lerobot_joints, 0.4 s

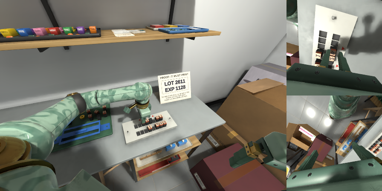R joints 109 55 -80 138 -114 121 -137, 329 -200 1057, -1 0 -100, 0 100 0, 110. L joints 67 41 -66 107 109 -122 57, 464 190 875, 1 0 -100, 70 71 0, 26. Torso joints 299. Base. Head 26 40. Camera 158 36 1344, 69 33 -64, 43 -90 0
{"right_j1.pos": 108.8, "right_j2.pos": 54.6, "right_j3.pos": -80.0, "right_j4.pos": 137.6, "right_j5.pos": -113.8, "right_j6.pos": 121.1, "right_j7.pos": -136.8, "right_grip.pos": 100, "left_j1.pos": 66.5, "left_j2.pos": 40.6, "left_j3.pos": -66.1, "left_j4.pos": 107.5, "left_j5.pos": 109.1, "left_j6.pos": -121.7, "left_j7.pos": 57.5, "left_grip.pos": 23, "t1.pos": 298.9, "forward.pos": 0.0, "left.pos": 0.0, "turn_left.pos": 0.0, "pan.pos": 25.7, "tilt.pos": 40.1}

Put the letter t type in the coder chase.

{"right_j1.pos": 108.8, "right_j2.pos": 54.6, "right_j3.pos": -80.0, "right_j4.pos": 137.6, "right_j5.pos": -113.8, "right_j6.pos": 121.1, "right_j7.pos": -136.8, "right_grip.pos": 100, "left_j1.pos": 63.7, "left_j2.pos": 53.1, "left_j3.pos": -60.6, "left_j4.pos": 112.6, "left_j5.pos": 112.4, "left_j6.pos": -120.6, "left_j7.pos": 52.3, "left_grip.pos": 23, "t1.pos": 298.9, "forward.pos": 0.0, "left.pos": 0.0, "turn_left.pos": 0.0, "pan.pos": 25.6, "tilt.pos": 40.1}
